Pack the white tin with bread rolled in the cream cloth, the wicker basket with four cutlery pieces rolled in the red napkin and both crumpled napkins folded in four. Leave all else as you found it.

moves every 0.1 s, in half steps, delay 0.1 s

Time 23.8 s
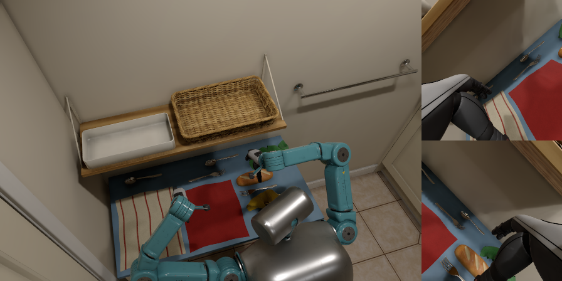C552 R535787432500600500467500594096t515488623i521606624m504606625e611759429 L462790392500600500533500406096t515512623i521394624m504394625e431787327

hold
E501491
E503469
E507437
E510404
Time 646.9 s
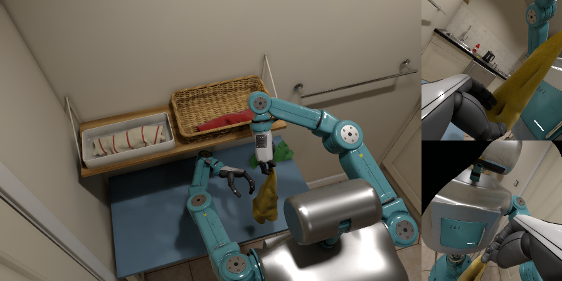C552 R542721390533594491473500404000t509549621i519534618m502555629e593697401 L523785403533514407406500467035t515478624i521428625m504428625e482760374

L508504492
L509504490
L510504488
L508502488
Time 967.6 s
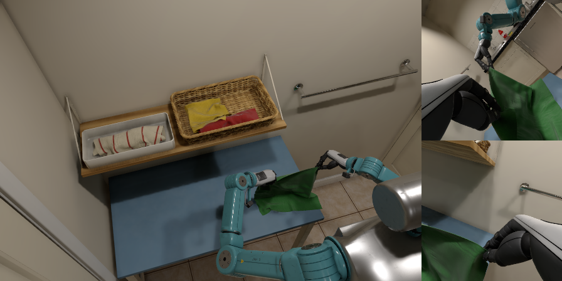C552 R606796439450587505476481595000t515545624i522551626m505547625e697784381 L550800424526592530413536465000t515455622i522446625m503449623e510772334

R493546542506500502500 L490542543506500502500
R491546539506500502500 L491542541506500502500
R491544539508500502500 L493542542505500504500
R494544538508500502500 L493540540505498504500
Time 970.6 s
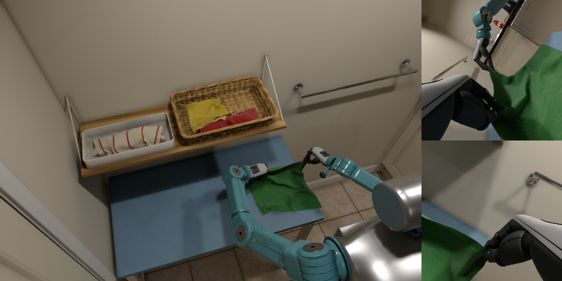C552 R603816460468592524476468592000t515545624i522551626m505547625e682786383 L547818445521589540412535469000t515455622i522446625m503449623e523773351

R510464470499504483500 L512466470
R513462468497504489500 L513464468494500498500
R513458466494502492500 L513460466495500496500
R513456466493502496500 L516458465495500496500e473494472
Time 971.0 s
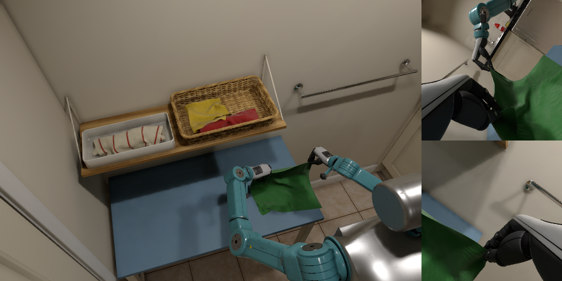C552 R606808453479595523476472593000t515546624i522551626m505547625e683786382 L550811438523590536412535467000t515455622i522446625m503449623e518774345

R513456466492500498500 L515460467494500498500
R514456464492500498500 L515460467494500498500
R513456466495500496500 L513460468495502496500
R512458470494500498500e505494512 L512462470495502496500
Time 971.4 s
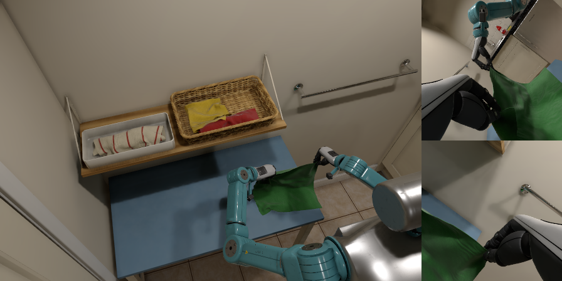C552 R609799446481596518476477594000t515546624i522551626m505547625e684786383 L553802431524591533413535466000t515455622i522446625m503449623e513772339

R512462472494500498500 L511464474495500496500
R511464474494500498500 L511466474
R511466476494500498500 L511468476496500499500
R510470478 L508472479496500499500
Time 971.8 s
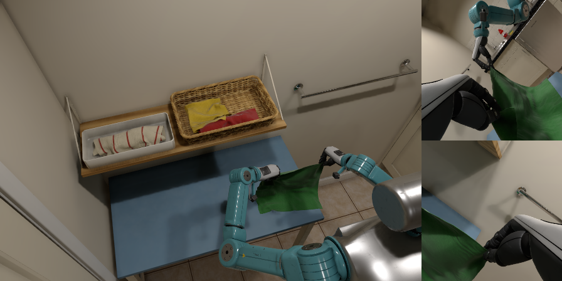C552 R611791440482597515476481595000t515546624i522551626m505547625e685785384 L556795425525592530413535465000t515455622i522446625m503449623e510771336

R506482487 L505484489
hold
R500500500498498499500 L500500500
R500500500
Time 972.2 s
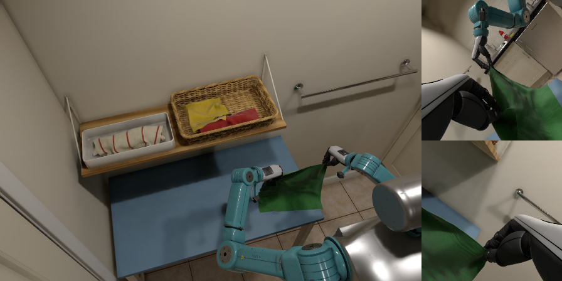C552 R612787437482597514476482595000t515546624i522551626m505547625e685784385 L557792423526592529413535465000t515455622i522446625m503449623e509770335

hold
hold
hold
hold
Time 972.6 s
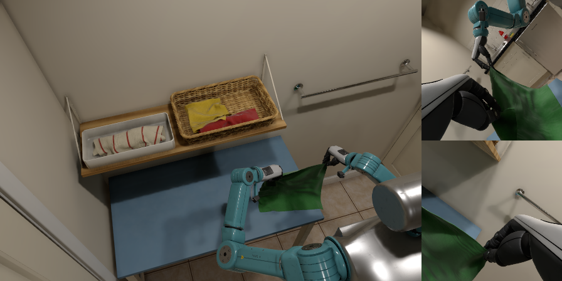C552 R612787437482597513475483595000t515546624i522551626m505547625e685784385 L557792423526592529413535465000t515455622i522446625m503449623e509770335

hold
hold
hold
hold
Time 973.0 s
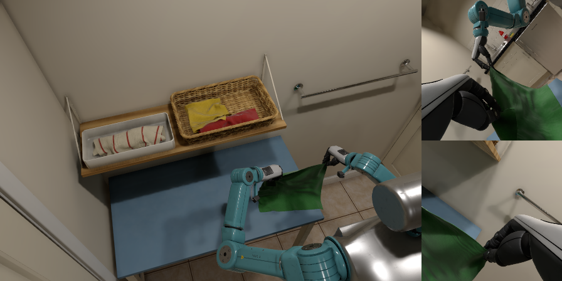C552 R612787437482597513475483595000t515546624i522551626m505547625e685784385 L557792423526592529413535465000t515455622i522446625m503449623e509770336

hold
hold
hold
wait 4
R498512508502502499500 L498510508
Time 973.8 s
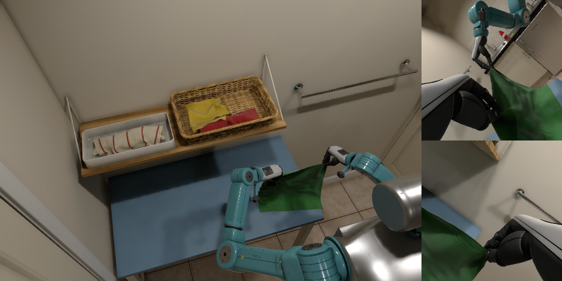C552 R612787437482597513475483595000t515546624i522551626m505547625e685784385 L557792423526592529413535465000t515455622i522446625m503449623e509770336

R494524513 L493522517502500501500
R493530517504500501500 L492528523504502501500
R493530519 L494530523
R495532519506500502500 L494532523504500501500
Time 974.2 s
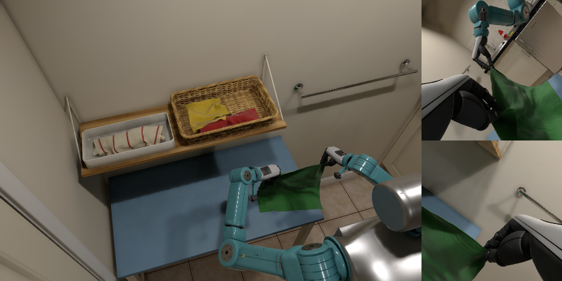C552 R611793441482597515476480595000t515546624i522551626m505547625e685785383 L555797427526592530413535466000t515455622i522446625m503449623e512772338

R494536521 L493532527
R493538525506500502500 L490534528506500502500
R491540526506500502500 L489536532505500504500
R490542528506500502500 L488538534505500504500
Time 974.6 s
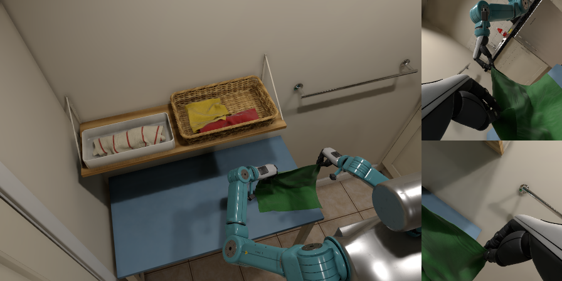C552 R609801446481596519476477594000t515546624i522551626m505547625e686786382 L553804433525591533413536467000t515455622i522446625m503449623e515773342

R490542530506500502500 L490538537
R490542535 L489538539504498501500
R488542534504500501500e492496506 L487536540506498502500
R489540532506500502500 L487536538
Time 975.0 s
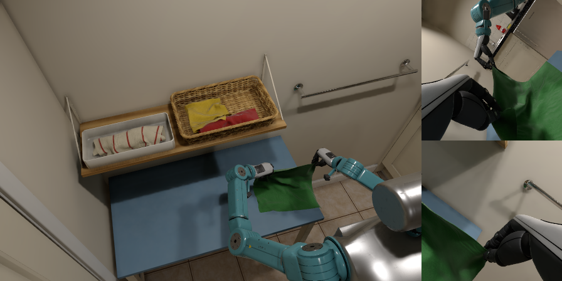C552 R607810453480596522476474593000t515546624i522551626m505547625e684786382 L551812441524590536412536468000t515455622i522446625m503449623e521773349

R491536531506500502500 L488532536503500503500
R492532529506500502500 L491528533505500504500
R493528527 L492524529
R494524523504500501500 L493522527504500501500
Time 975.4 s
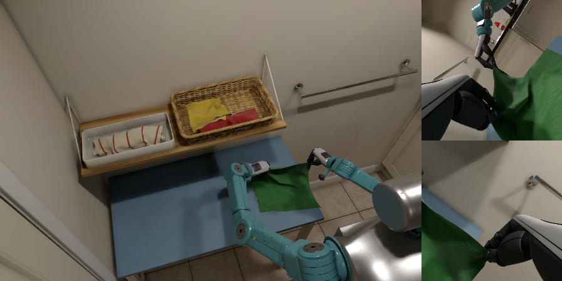C552 R605817459479595525476470592000t515546624i522551626m505547625e681786383 L549819448523589538412536469000t515455622i522446625m503449623e526770357

R495522519504500501500 L493520525504500501500
R495518517504500501500 L494518523
R496516515504500501500 L495514519503498503500
R496514515504502501500 L495512519
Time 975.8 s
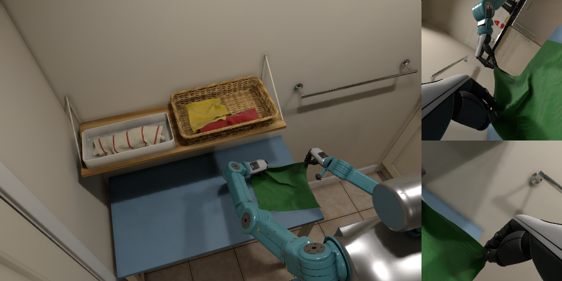C552 R604821463479594528476468592000t515545624i522551626m505547625e679786383 L547822453522589541412536470000t515455622i522446625m503449623e530766365

R497512512504502501500 L494512515
R498506508
hold
R500500500 L500500500
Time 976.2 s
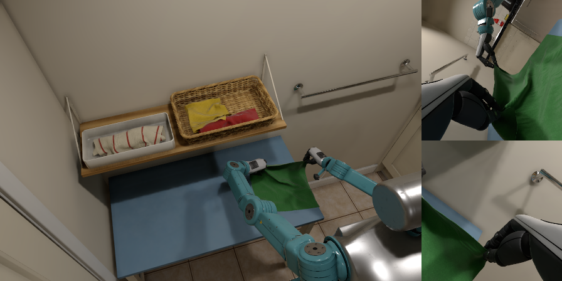C552 R604823465478593529477466591000t515545624i522551626m505547625e677786383 L547824455522589541412536470000t515455622i522446625m503449623e533761370

hold
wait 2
R503496490501498502500 L500494494503504503500
R507492483 L502490486505508504500
R510490478501500502500 L504490478505508504500
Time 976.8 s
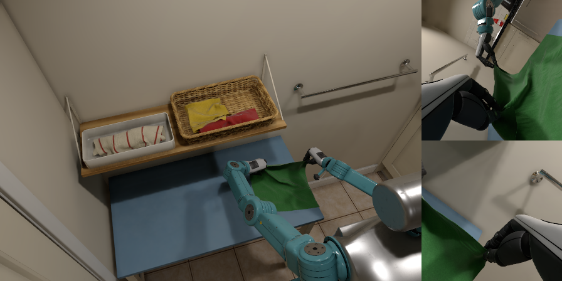C552 R604822464477593529477465591000t515545624i522551626m505547625e679786382 L547823455521588542411535472000t515455622i522446625m503449623e531764367

R508490477503500505500 L506490479503506503500
R509494474503500505500 L506492477501506502500
R509494474503500503500 L507492475502504501500
R510496470506502502500e520510479 L508494471502502501500
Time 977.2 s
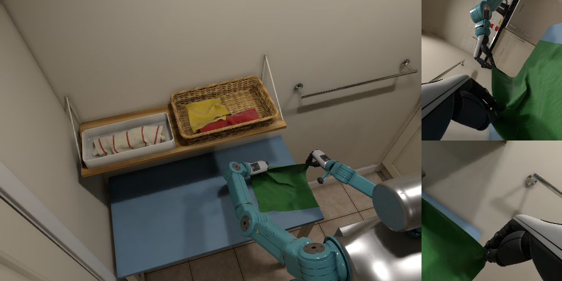C552 R606820459475592531478463590000t515545624i522551626m505547625e683788378 L548821450521588543409533477000t515455622i522446625m503449623e527770359

R510498465506502502500e520510472 L509496469
R511498461506502502500 L507498467
R511498461506502502500 L507498467
R511502461508502502500 L509502467
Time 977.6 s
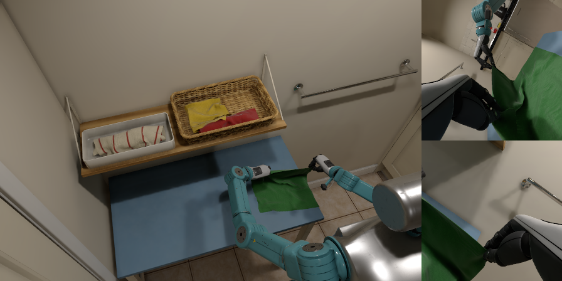C552 R608819452474590535480459589000t515545624i522551626m505547625e687791371 L550820443521588543408533477000t515455622i522446625m503449623e524774350

R510506463508502502500 L509504469
R510510465508502500500 L509508469
R510514465510502501500 L509512469e488510468
R510518465510502503500 L509516469
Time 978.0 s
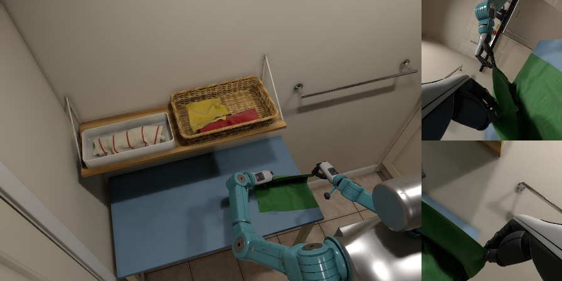C552 R610821444474588541481454587000t515545624i522551626m505547625e689793362 L552821437521588543408533477000t515455622i522446625m503449623e522777343

R509518467508502502500 L509518469
R510520470508502502500 L508520471
R510522470510502503500 L507520473
R509524469508504502500e503504459 L507522473
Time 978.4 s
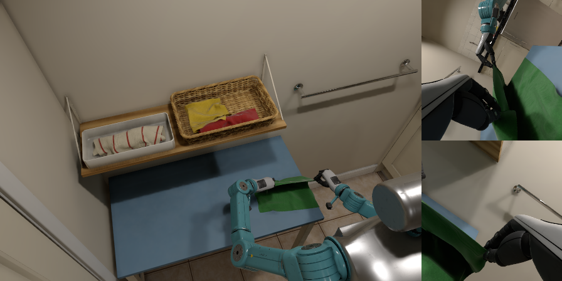C552 R612825437473584546483448584000t515545624i522551626m505546625e690795352 L553825430521588543408533477000t515455622i522446625m503449623e521780337

R508524471508504500500 L507524473
R507524473508504500500 L507524475
R507524473508502502500 L506522479
R507522475506502502500 L506522479
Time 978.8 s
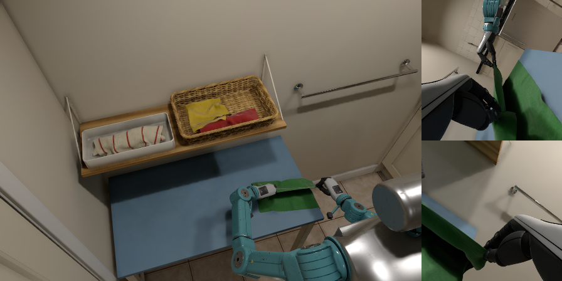C552 R614830431473581553486443581000t515545624i522551626m505547625e690795344 L555831424521588543408533477000t515455622i522446625m503449623e522782332

R506522477506502502500 L506522479
R506520479e504498487 L505520481
R506520479504502499500e508498494 L505520483
R507520481504502499500e510498501 L506518485
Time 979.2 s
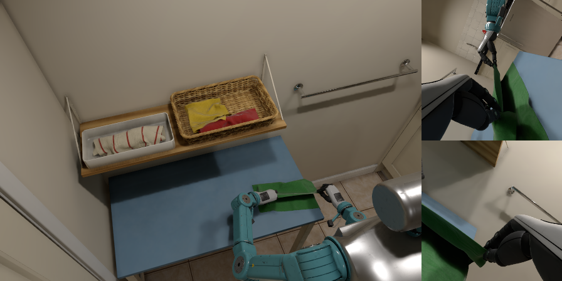C552 R615834427473579555487440579000t515545624i522551626m505547625e691795341 L556835421521588543409533477000t515455622i522446625m503449623e523783329

R505518483504502501500e508498502 L504518485
R503510490 L503510490
R501504496 L501504496
hold
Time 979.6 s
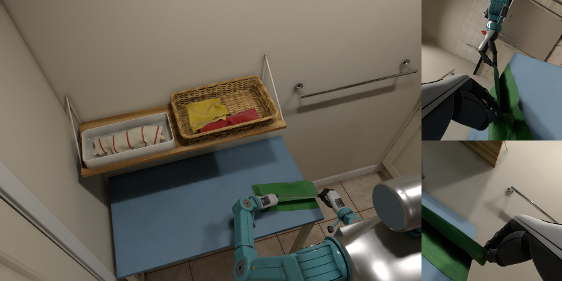C552 R616837424474578557488439578000t515545624i522551626m505547625e692794341 L557837418521588543409533477000t515455622i522446625m503449623e523784327

hold
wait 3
R502502494502500501500 L500500494498500499500
R501502488504502501500 L502502486
R503506482504502501500 L503506482496500499500
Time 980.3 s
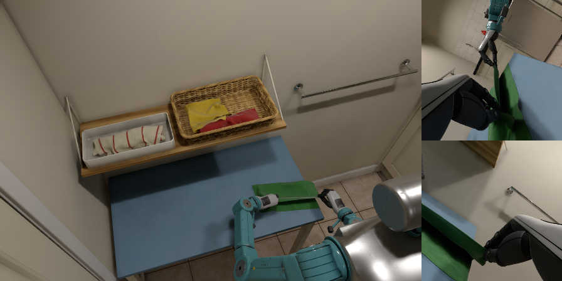C552 R616837423474577558488438578000t515545624i522551626m505547625e692794340 L557837417521588542409533477000t515455622i522446625m503449623e523784326

R503508480504502501500 L503508482496500499500
R503510482504502501500 L502508484494500498500
R502510484506502500500 L500510484
R501512488 L500512485496500499500
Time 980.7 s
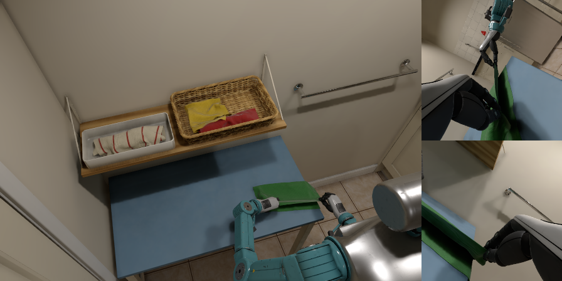C552 R617839420474575560490436576000t515545624i522551626m505546625e692794338 L558839414522589540409533476000t515455622i522446625m503449623e523784324

R501512490504500501500 L501514490496500499500
R502512494504500501500 L502514494496500499500
R501510496504500501500 L501512498496500499500
L498506499
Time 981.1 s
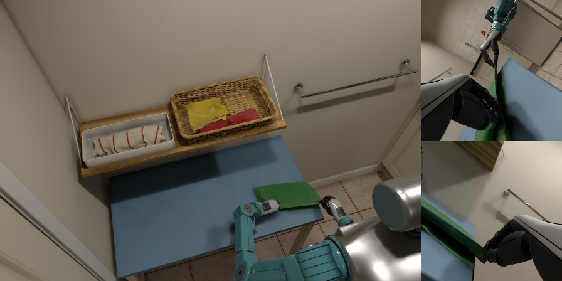C552 R617841418474573563490433574000t515545624i522551626m505546625e692794339 L558842411523590537409533475000t515455622i522446625m503449623e523785324

hold
hold
hold
R500502500t505532482i496475487m500490494 L500502500t504473486i498521490m501507497
Rt503519491i497485493m500496497 L500504500t502486494i498511495m501502499
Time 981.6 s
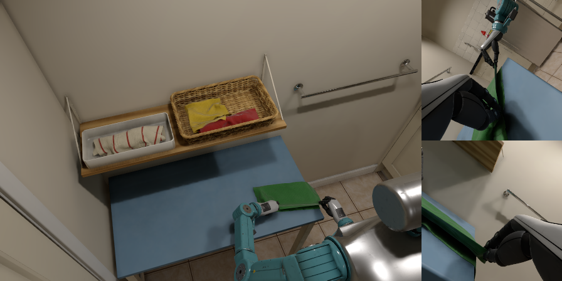C552 R617842418474573563490433574000t515545624i522551626m505547625e692794339 L558843411523590537409533475000t515455622i521446625m503449623e523785324

R500502500t501498499i499501499m499508501 Lt501505501i500499500m501494502
Rt500490500i499509500m499509500 L500502500t501512502i501495500m501492502
Rt500489501m499512501 Lt501513502i500495500m500492501
Rt500490501i498506499m500508500 Li500495501m500496501
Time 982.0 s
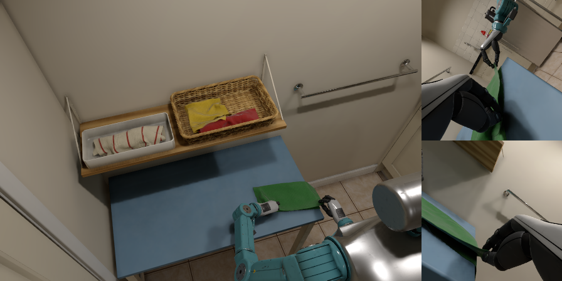C552 R617842418474573563490433573004t515538624i522558626m504556625e691794339 L558843411523590537409533475008t515464624i521442625m504441625e524785324

Rt500497500i499501499m500503500 Lt500503500i500498500m500499500
Rt500499500i499501500m500501500 Lt500502500i500497500m500498500
Li500498500
R500502500t500499500i500501500m500501500 Lt500503500i500497500m500497500
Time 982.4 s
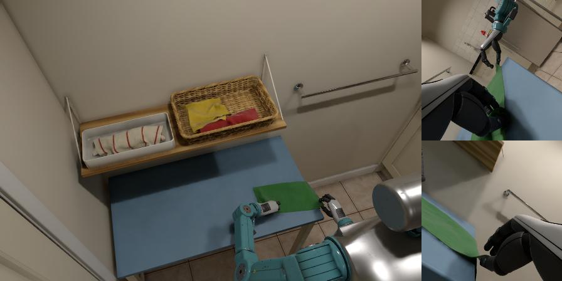C552 R617842418474573563490433573011t515534624i521560625m504560625e691794339 L558843411523590537409533475015t516468624i521438625m504438625e524785324

Rt500499500
Rt500498500i500501500m500502500 L498502499t500503500i500498500m500497500
Lm500498500
Li500499500
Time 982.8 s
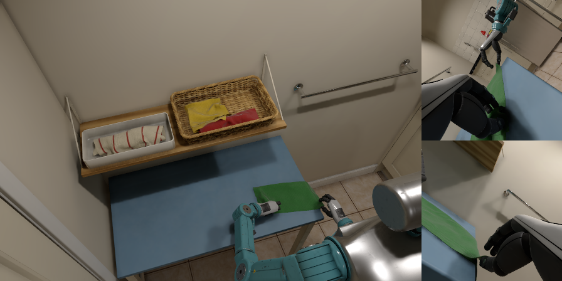C552 R617842418474573563490433573015t515532624i521561625m504562625e691794339 L558843411523590537409533475021t515471624i521435625m504435625e524785324

hold
L498498499
R504500499 L498496499t500501501
R510500501 L498494499
R515498500 L498490499
R516498500 L496486499
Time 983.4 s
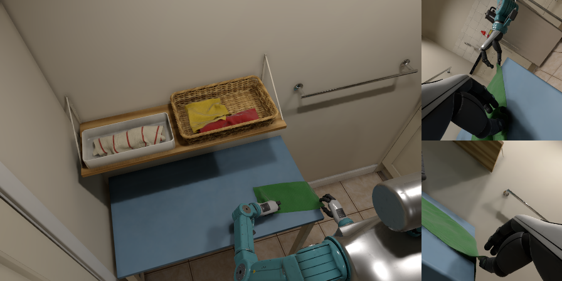C552 R618842418474573563490433573015t515532624i521561625m504562625e693794339 L557842411523590537409533475022t515472625i521435625m504435625e523784324

R518498501 L497484497
R518498501 L497484497i500499500m500499500
R518496501 L496484499495496495500
R519494499 L496480499490494491500t500501499i500498500m500498500
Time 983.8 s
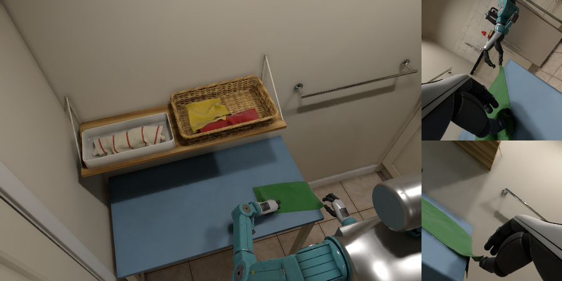C552 R622842418474573563490433574015t515532624i521561625m504562625e696793339 L557839411523590536409534474023t515472625i521435625m504434625e521784322

R519492497 L495476496483488487500
R519490497 L493474494480482482500t500502500i500498500
R519486499 L494474490479480480500t500503500i500498500m500498500
R519484499i500501500 L494474490481478480500t500503500i500497500m500497500
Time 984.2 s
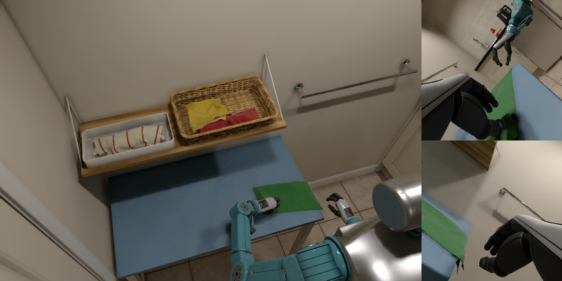C552 R626840417474573563490433573015t515532624i521561625m504562625e701792337 L556834410530591528417539461026t515473624i521433625m504433625e519782321

R518482503 L496474491488478484500
R515480504500498500500t500498500i500502500m500502500 L494474490494480490500t500503500i500498500m500498500
R516478509500496500500 L494476490500480494500t500502500
R516474511499492502500t500497500i500503500m500503500 L494476490502480494500t500502500i500498500m500498500
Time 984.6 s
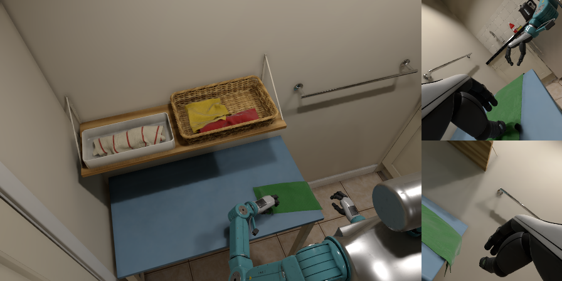C552 R630836418474573563490433574017t515531624i521563625m504563625e705790337 L555828407535590526428543446032t515477624i521430625m504430625e517782314

R515470513497488503500t500497500i500504500m500503500 L496476491502480494500e490492462
R515466514497484503500i500503500 L496476491504480495500t500502500i500498500m500498500
R514462518497482503500t500495500i500505500m500505500 L494476492504480495500
R513458520496480505500t500497500i500502500m500502500 L494476490505478497500t500503500i500498500m500498500
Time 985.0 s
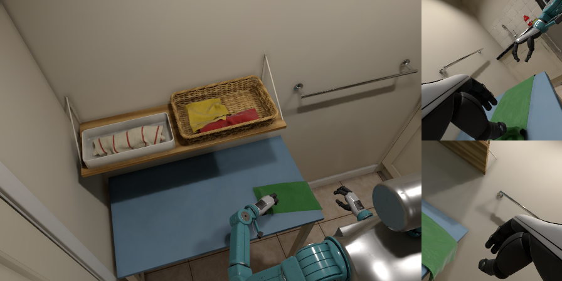C552 R633829420466574559484434573024t515528624i521566625m504566625e714786340 L554823406534588532439547437036t515478624i521428625m504427625e516780306

R512454524495478505500t500493500i500507500m500507500 L496476491504478499500
R510456524496478505500t500494500 L496478491506480500500
R506472514497486503500 L497486495504486499500
hold
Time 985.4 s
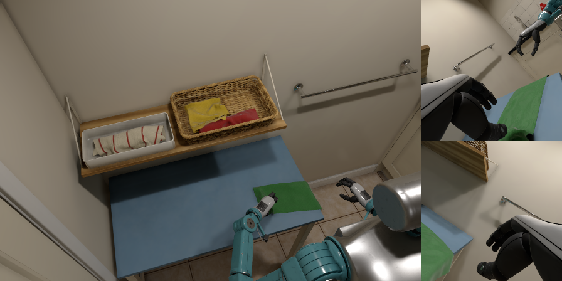C552 R635820425455574550475436572038t515520624i521574625m504574625e723781348 L553818404529587541450550429040t515481624i521426625m504426625e516779299

hold
R498500499
R500500500
hold
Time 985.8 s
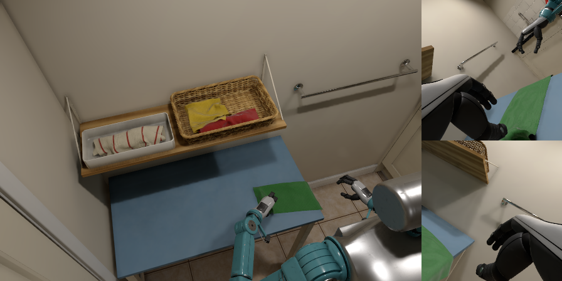C552 R635820425455574550475436573039t515520624i521574625m504574625e723781348 L552818404529587541450550429040t515481624i521426625m504426625e516779299

hold
B500499502
B500494508
B500486516
B500478525
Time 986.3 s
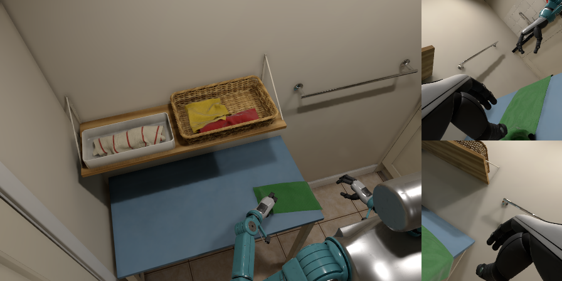C552 R634820426454574549473436572039t515520624i521574625m504574625e725781351 L553818403528586542452550428040t515481624i521426625m504426625e519779297

B500471534
B500464542
B500458549
B501453556
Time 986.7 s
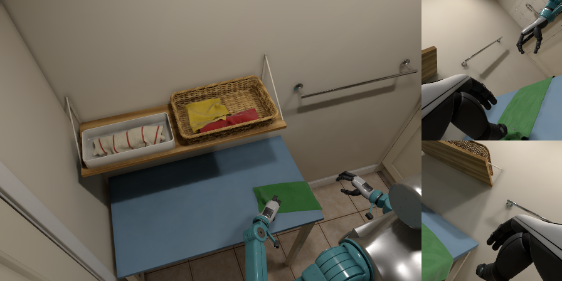C552 R636820431449574543464436568039t515520624i521574625m504574625e734781368 L557818398523586545461550423040t515481624i521426625m504426625e537779289

B502448562
B502443567
B502439571
B503436575
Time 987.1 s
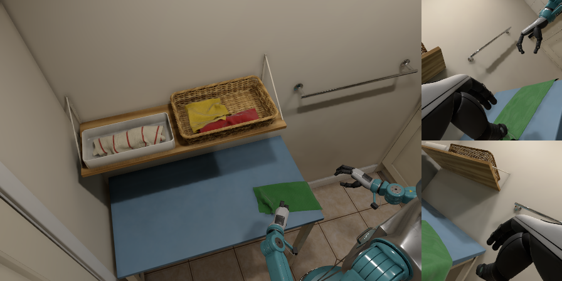C552 R636820441440574530450436558039t515520624i521574625m504574625e745781398 L568818391512586549480550416040t515481624i521426625m504426625e568779281

B503433578
B503432580
B503432581
B503432581
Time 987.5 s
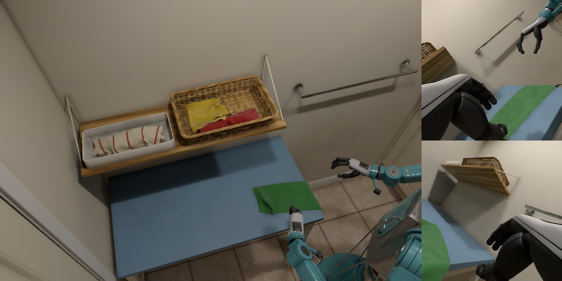C552 R634820450435574516438436546039t515520624i521574625m504574625e750781436 L578818387501586550498550414040t515481624i521426625m504426625e606779279

B503432580
B503433578
B503436575
B503440571
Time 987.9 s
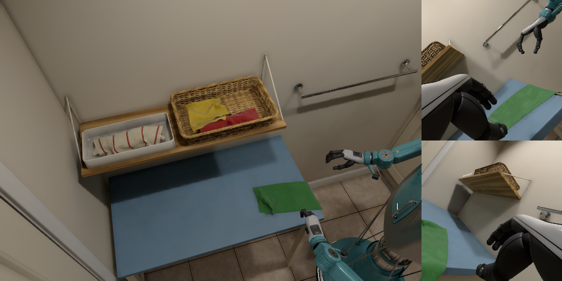C552 R630820460433574500429436530039t515520624i521574625m504574625e746781473 L591818385489587549519550416040t515481624i521426625m504426625e644779287

B502444567
B501448562
B501453555
B501459548
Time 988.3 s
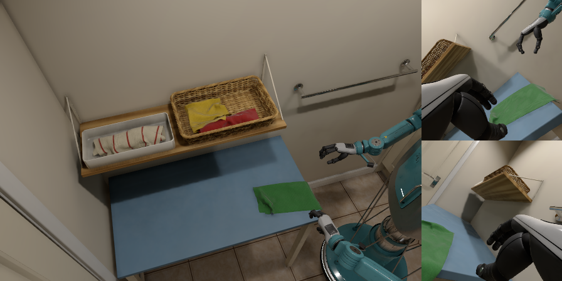C552 R625820466434574487425436516039t515520624i521574625m504574625e736781502 L600818385480587546535550421040t515481624i521426625m504426625e671779299

B500465541
B500472534
B500479525
B500486516
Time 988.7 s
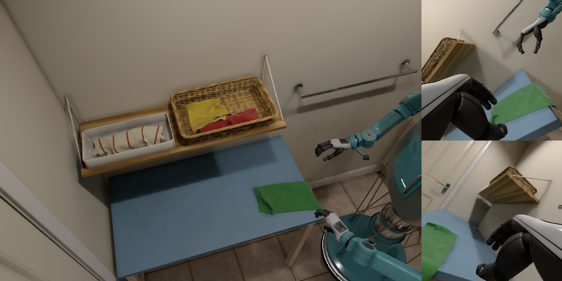C552 R622820469436574480424436508039t515520624i521574625m504574625e728781517 L606818386475587543543550425040t515481624i521426625m504426625e685779308

B500493508
hold
hold
hold
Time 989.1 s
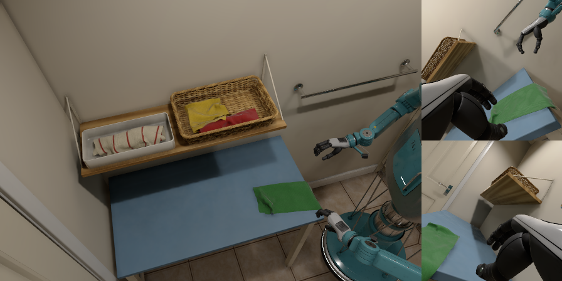C552 R621820469436574480423436506039t515520624i521574625m504574625e727781519 L606818386475587543544550426040t515481624i521426625m504426625e687779310

hold
R503510495502496498500 L496508499500494500500t500501500i500499500m500499500
R504518489503490493500t500498500i500502500m500502500 L491516495500488502500t500503500i500497500m500497500
R506522485503486493500t500496500i500504500m500504500 L491520495500484502500t501504500i500496500m500496500
